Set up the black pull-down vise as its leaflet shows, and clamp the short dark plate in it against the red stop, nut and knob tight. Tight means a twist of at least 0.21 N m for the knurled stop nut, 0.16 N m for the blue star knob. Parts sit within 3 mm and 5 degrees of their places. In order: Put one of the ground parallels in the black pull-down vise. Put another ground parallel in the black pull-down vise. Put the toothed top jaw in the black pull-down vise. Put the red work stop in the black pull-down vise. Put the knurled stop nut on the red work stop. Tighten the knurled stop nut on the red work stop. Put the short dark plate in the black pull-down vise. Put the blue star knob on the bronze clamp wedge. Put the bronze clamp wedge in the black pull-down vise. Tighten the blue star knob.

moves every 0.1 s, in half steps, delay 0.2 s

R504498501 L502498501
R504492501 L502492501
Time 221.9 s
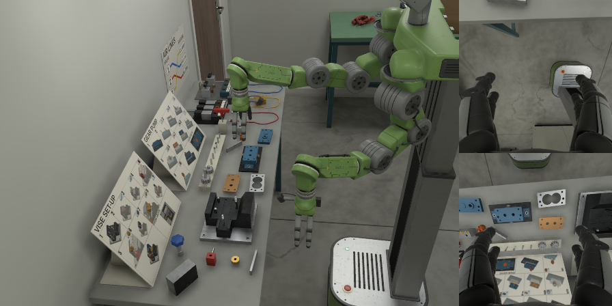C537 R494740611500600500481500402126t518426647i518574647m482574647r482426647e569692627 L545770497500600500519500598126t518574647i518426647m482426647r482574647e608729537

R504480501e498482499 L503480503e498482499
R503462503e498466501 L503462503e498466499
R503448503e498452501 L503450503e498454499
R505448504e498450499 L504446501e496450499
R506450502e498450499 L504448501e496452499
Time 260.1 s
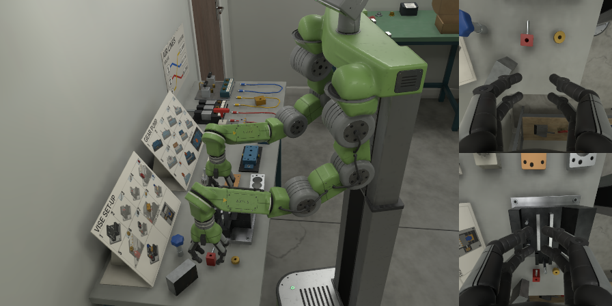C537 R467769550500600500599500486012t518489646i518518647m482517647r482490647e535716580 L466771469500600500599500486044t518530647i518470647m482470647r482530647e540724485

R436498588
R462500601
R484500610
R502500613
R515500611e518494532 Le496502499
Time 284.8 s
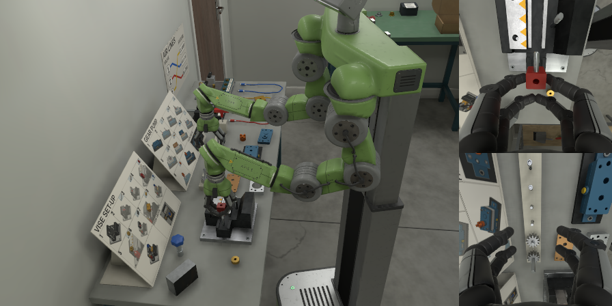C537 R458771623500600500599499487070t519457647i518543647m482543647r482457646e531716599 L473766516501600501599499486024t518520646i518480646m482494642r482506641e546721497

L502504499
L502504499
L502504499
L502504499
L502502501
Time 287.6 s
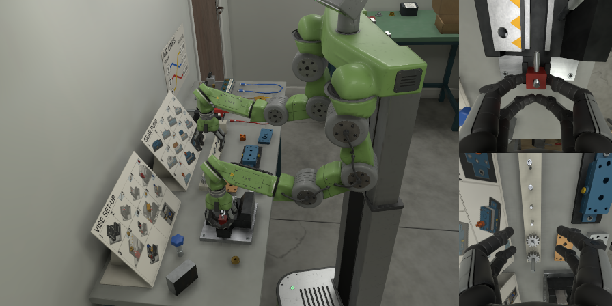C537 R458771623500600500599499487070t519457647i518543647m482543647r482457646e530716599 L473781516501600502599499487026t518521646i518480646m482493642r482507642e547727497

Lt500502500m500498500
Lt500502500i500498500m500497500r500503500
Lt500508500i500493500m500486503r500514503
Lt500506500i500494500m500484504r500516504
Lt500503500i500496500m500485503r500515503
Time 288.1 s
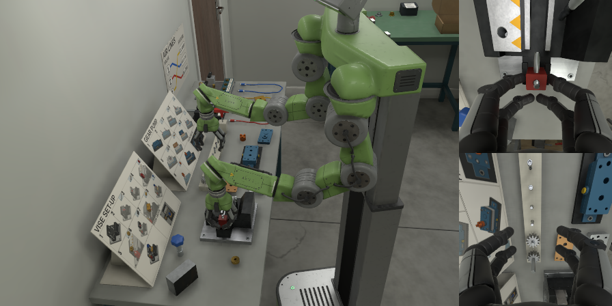C537 R458771623500600500599499487070t518457647i518543647m482543647r482457646e531716599 L473782516501600501599499487034t518526647i518476646m482488643r482512643e547727497

Lm500491502r500509502
L502494499m500495501
L502484499r500503501
L504470495
L508456488500498500500m500499500
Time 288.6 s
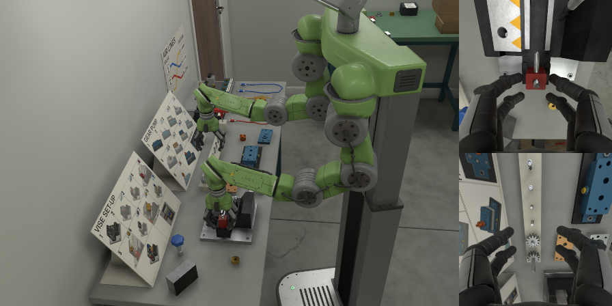C537 R458771623500600500599499487070t519457647i518543647m482543647r482457646e531716599 L473781516501600501599499487041t518529647i518472646m482473646r482527646e547727497

L517458465500492500500
L527474437500486500500e528498481
L536492415498482499500e538508478
L539504409498480499500e542510479
L535520418498482499500e538512484
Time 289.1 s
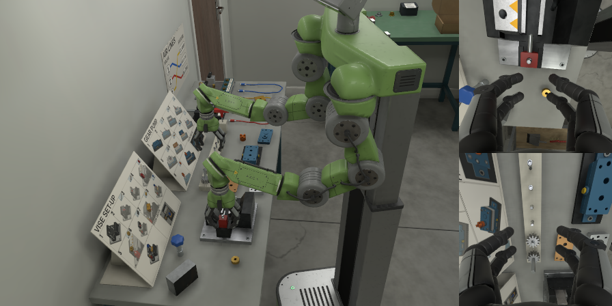C537 R458771624500600499599499487070t519457647i518543647m482543647r482457646e531716599 L477773507501600502600499494041t518529647i518472646m482472646r482528647e551724495

L530538434498486499500
L521552452498490499500
L512558472
R502500501 L506554487499496502500
L506540495499498502500
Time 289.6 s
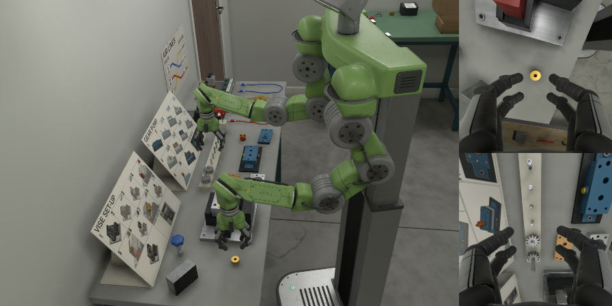C537 R458771623500600500599500487070t519457647i518543647m482543647r482457646e530716599 L484781490501600501600499507041t518529647i518472646m482472646r482528647e560728491

L504522499
L502510501
hold
hold
L502498499
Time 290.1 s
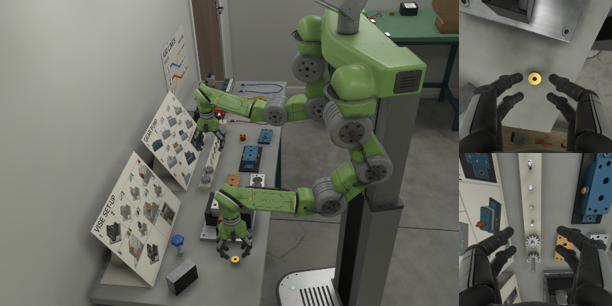C537 R458771623500600500599499487070t519457647i518543647m482543647r482457646e530716599 L485789489500600501600500508041t518529647i518472646m482472646r482528647e562732491

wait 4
L500510500t500495500i500505500m500504500r500495500
L500524500498500499500
L500536500t500495500i500505500m500504500r500495500
L500542500t500496500i500504500m500504500r500496500
L502538499t500496499i500506499m500506499r500493499
L502526499t500486495i500520493m500520493r500480492
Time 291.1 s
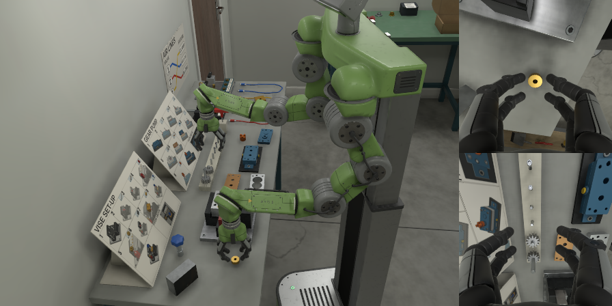C537 R458771623500600500599499487070t519457647i518543647m482543647r482457646e530716599 L485794489501600500600499508031t518523647i518477646m482476646r482523647e561733491

L502514499t500498500i500502500m500502500r500497500
Lt500503502i500495502m500496502r500506502
Li500489504r500511504
Li500494502
Li500498500r500502500
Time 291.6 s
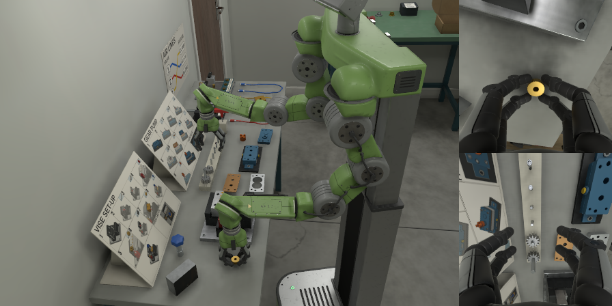C537 R458771623500600500599500487070t519457647i518543647m482543647r482457646e530716599 L484799489501600500600499508021t518519646i518482646m482482646r482518646e561734491

hold
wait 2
Lt500494500i500505500m500505500r500495500
hold
Lt500494500i500505500m500505500
Lt500494500i500505500m500505500r500495500
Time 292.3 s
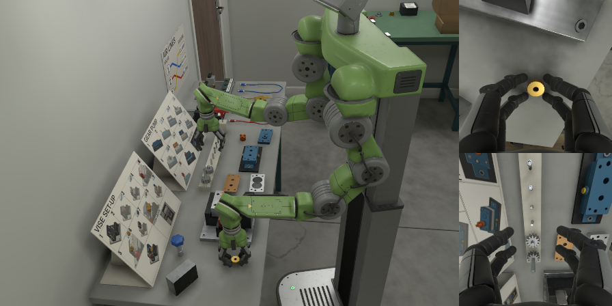C537 R458771623500600500599499487070t519457647i518543647m482543647r482457646e530716599 L484799489501600500600499508018t518516647i518482647m482483647r482518646e561734491

Lt500494500i500505500m500505500r500495500
Lt500494500i500505500m500505500r500495500
Lt500494499i500505500m500505500r500495500
Lt500499499i500505500m500502500r500495500
Li500506500m500499500r500499500
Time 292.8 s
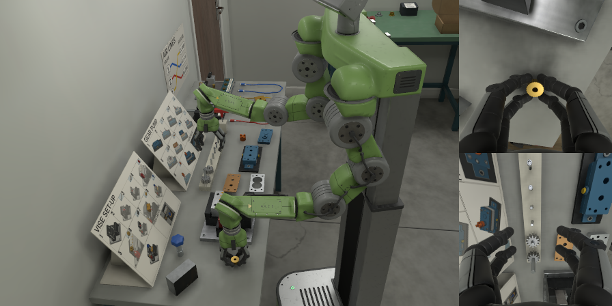C537 R458771624500600500599499487070t518457647i518543647m482543647r482457646e530716599 L484799489501600500600499508005t518509647i518488647m482488647r482512647e561734491

Lt500501500i500506500m500499500r500501500
Lt500498500i500503499m500504499r500497499
Lt500494497i500508495m500510496r500490496
Lt500490496i500513493m500515494r500484494
Lt500489495i500515493m500515493r500484493
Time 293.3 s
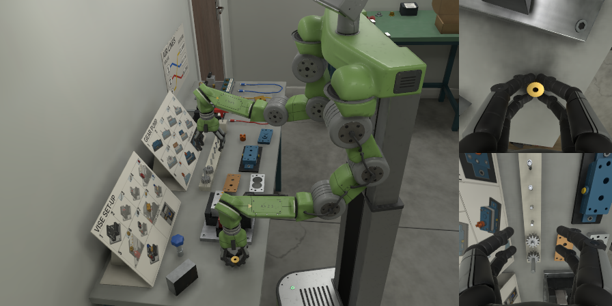C537 R458771623500600500599499487070t519457647i518543647m482543647r482457646e530716599 L484799489501600500600499508000t519508647i518493647m482491646r482510647e561734491

L502492499
L502480499
L502460501
L502436501
L501414502500496500500e494478500
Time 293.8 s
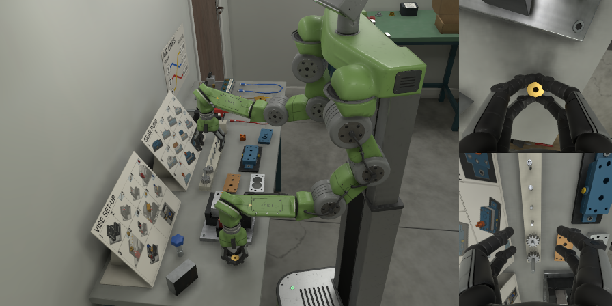C537 R458771623500600500599499487070t519457647i518543647m482543647r482457646e530716599 L485796489500600500600500508000t520505645i518494646m482496644r482505645e562733491

L500402508500492500500e487476500
L493402523500478500500
L486410540500458500500
L482432561501438498500
L477460579501422498500
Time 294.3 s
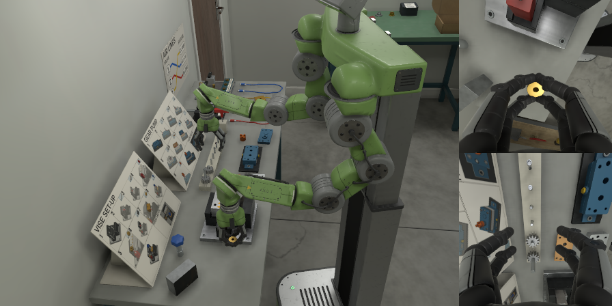C537 R458771623501600499599499487070t519457647i518543647m482543647r482457646e530715599 L483775492499600500598501519000t520505645i518494646m482496644r482505645e560728491

L475484584500416500500
L474494582501418502500
L478500573501426502500
L482502559502438501500
L490504541502456501500
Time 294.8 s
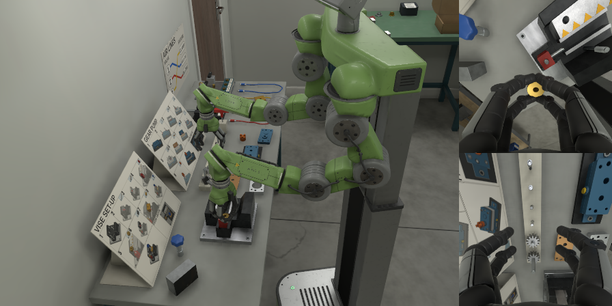C537 R458771624500600500599499487070t519457647i518543647m482543647r482457646e531715599 L477767512500600499564501577000t520505645i518494646m482496644r482505645e552718495

L495506525501474502500
L499506512501486502500
hold
hold
hold
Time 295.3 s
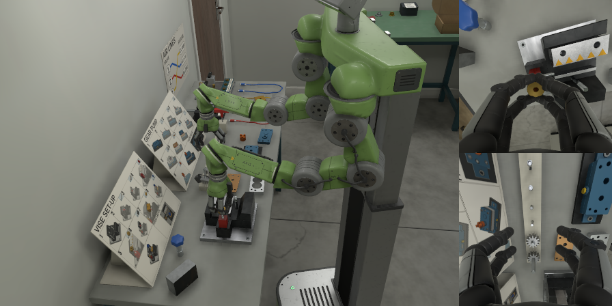C537 R458771624500600500599499487070t519457647i518543647m482543647r482457646e531715599 L474769521500600499539501592000t520505645i518494646m482496644r482505645e548716498

hold
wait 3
L502502499
L502506499501500498500
L502506499
L502504499
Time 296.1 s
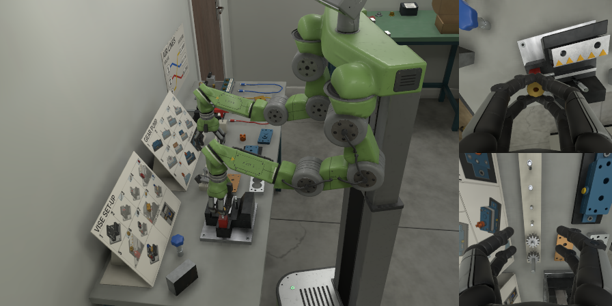C537 R458771624500600500599499487070t519457647i518543647m482543647r482457646e531715599 L474770520500600500539500592000t520505645i518494646m482496644r482505645e548716498

L502504499
L502504499
L502504499
L502506499
L502506499
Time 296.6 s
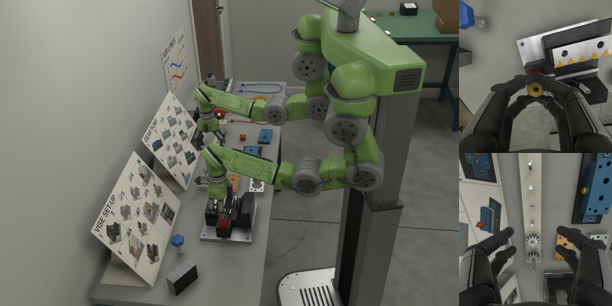C537 R458771624500600500599499487070t519457647i518543647m482543647r482457646e531715599 L474771520501600500539500592000t520505645i518494646m482496644r482505645e547717498

L502504499
L501504498
L501504498
L502506499
L502504501
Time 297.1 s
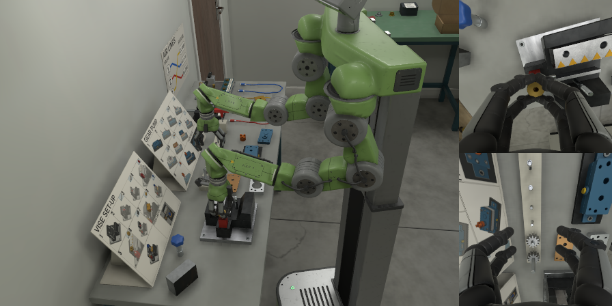C537 R458771624500600500599499487070t519457647i518543647m482543647r482457646e531715599 L474773520501600500539500592000t520505645i518494646m482496644r482505645e547717498

hold
hold
hold
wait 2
Re500498500 L502502501502546501500t499487493i500520489m500517491r500482490e498516501
L502502501502594501500t499485492i500523487m500520489r500478488
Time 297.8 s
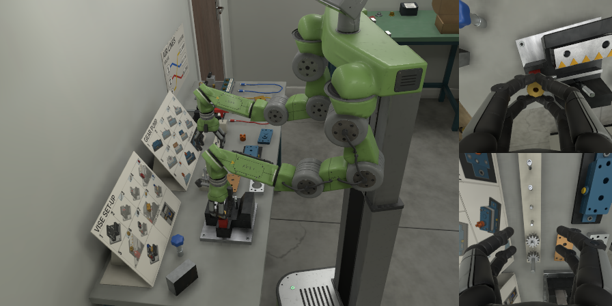C537 R458771623500600500599500487070t519457647i518543647m482543647r482457646e530715599 L474774520500600500539500592000t520504645i518494646m482496644r482505645e548718498

L500500500500618500500i500523486
L502500501500620500500r500478488
L502500501500620500500i500523487m500519489
L502500501500622500500
L504500501500620500500
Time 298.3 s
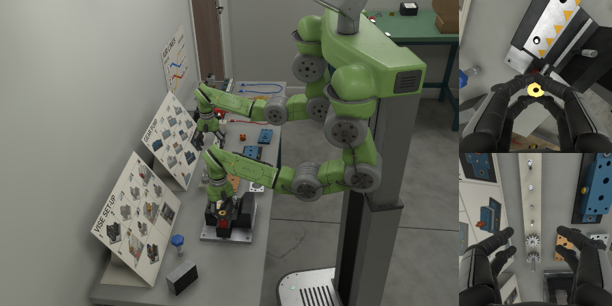C537 R458771623500600500599499487070t519457647i518543647m482543647r482457646e531715599 L474774520500600500598500521000t520502644i518495645m482498644r482504645e547722498

L504500499500620500500
L504500499500620500500
L504500499500620500500
L504500499500620500500
L502500499500620500500
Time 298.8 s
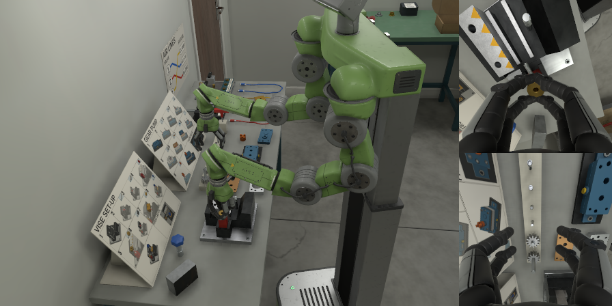C537 R458771624500600500599499487070t519457647i518543647m482543647r482457646e531715599 L474774520500600500573500432000t520502644i518495645m482498644r482504645e547725498

L502500499500618500500
L503500497500618500500
L503500497500620500500
L503500497500620500500
L503500497500620500500
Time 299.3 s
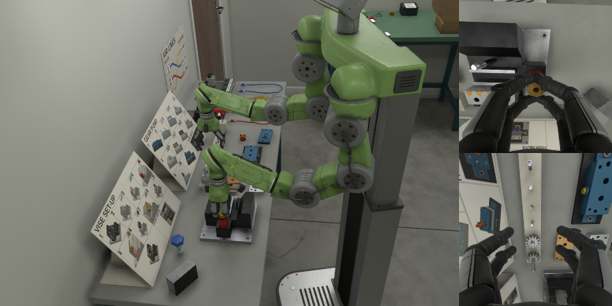C537 R458771624500600499599500487070t519457647i518543647m482543647r482457646e531715599 L474774521500600500476500403000t521501644i518495645m482498644r482504645e546729499

L503500497500618500500t498487493i500524486m500519489
L501500496500618500500
L501500496502620501500
L501500498502620501500r500478487
L501500498500620500500
